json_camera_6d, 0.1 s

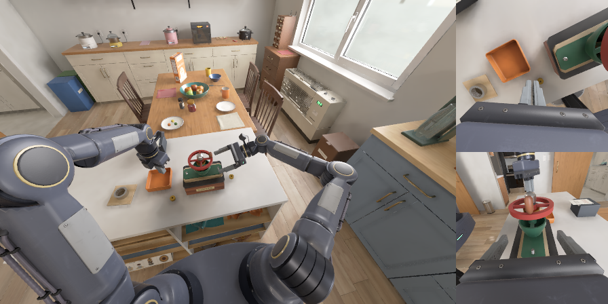R -44 45 726, -93 37 6, -24 -71 66, 104. L -295 82 679, 2 64 77, 94 24 -22, 4. Base. Camera 720, 0 -68 -73
{"right": {"position": [-0.044, 0.045, 0.726], "rotation": [-0.288, -0.594, -0.751, -0.241, -0.714, 0.657], "gripper": 0.104}, "left": {"position": [-0.295, 0.082, 0.679], "rotation": [0.331, -0.730, 0.598, 0.943, 0.245, -0.224], "gripper": 0.004}, "base": [0.000, 0.000, 0.000]}

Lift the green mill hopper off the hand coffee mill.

{"right": {"position": [-0.054, 0.042, 0.716], "rotation": [-0.206, -0.639, -0.741, -0.190, -0.717, 0.671], "gripper": 0.104}, "left": {"position": [-0.296, 0.070, 0.677], "rotation": [0.323, -0.695, 0.643, 0.946, 0.238, -0.218], "gripper": 0.007}, "base": [0.000, 0.000, 0.000]}
